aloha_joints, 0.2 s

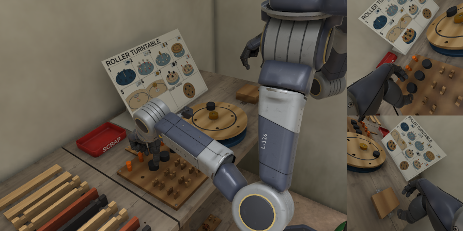R joints 35 17 -3 111 35 -106 -47, 419 -291 934, 0 0 -100, 84 54 0, 42, tips 15 18 124, 24 75 125, 6 75 125, -10 40 66, -22 39 60. L joints 98 35 -91 105 49 -67 -22, 426 300 859, 0 0 -100, -92 38 0, 42, tips 15 -18 124, 23 -75 125, 7 -75 125, -10 -41 66, -21 -39 60. Torso joints 614. Base. Camera -106 714 1413, 61 -59 -53, -74 -67 -9
[1.715, 0.611, -1.592, 1.840, 0.861, -1.173, -0.389, 0.44, 0.015, -0.018, 0.124, 0.023, -0.075, 0.125, 0.007, -0.075, 0.125, -0.010, -0.041, 0.066, -0.021, -0.039, 0.060, 0.606, 0.295, -0.058, 1.933, 0.617, -1.843, -0.827, 0.44, 0.015, 0.018, 0.124, 0.024, 0.075, 0.125, 0.006, 0.075, 0.125, -0.010, 0.040, 0.066, -0.022, 0.039, 0.060, 0.614, 0.000, 0.000, 0.000]

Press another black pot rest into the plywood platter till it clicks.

[1.738, 0.587, -1.625, 1.810, 0.846, -1.140, -0.418, 0.44, 0.015, -0.018, 0.124, 0.023, -0.075, 0.125, 0.007, -0.075, 0.125, -0.010, -0.041, 0.066, -0.021, -0.039, 0.059, 0.606, 0.295, -0.058, 1.933, 0.617, -1.843, -0.827, 0.44, 0.014, 0.018, 0.124, 0.024, 0.075, 0.125, 0.006, 0.075, 0.125, -0.010, 0.040, 0.066, -0.021, 0.039, 0.060, 0.614, 0.000, 0.000, 0.000]
